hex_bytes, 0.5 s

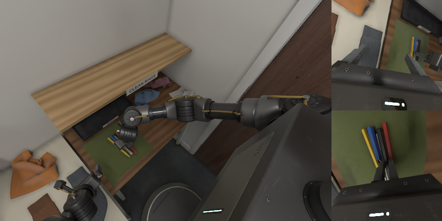R -119 836 337, -18 97 16, 68 0 74, 12. L -239 749 138, -28 79 55, 66 -26 71, 110. Camera 868, 11 82 56, 99 -13 0

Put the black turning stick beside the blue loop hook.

7F380180D800800800CD6800800800800800800000
